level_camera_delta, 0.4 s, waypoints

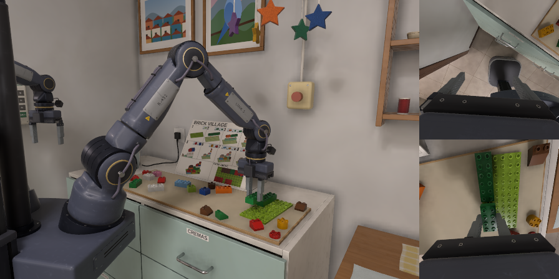R 152 338 860, 0 100 0, 74 0 -67, 30. L -646 188 1061, 0 100 0, 98 0 -21, 110. Base. Camera 400, 0 17 99, 100 0 0

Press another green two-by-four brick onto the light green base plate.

R499511500500500500470 L500500500500500500500
